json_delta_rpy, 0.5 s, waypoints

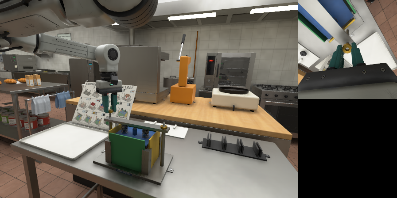R 557 219 211, 0 0 -100, -87 50 0, 24. Base. Camera 43 -169 400, 90 37 -22, 39 -92 3

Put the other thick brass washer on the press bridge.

{"arm": {"position": {"x": 0.7, "y": 1.1, "z": -20.2}, "grip": 0.00}}
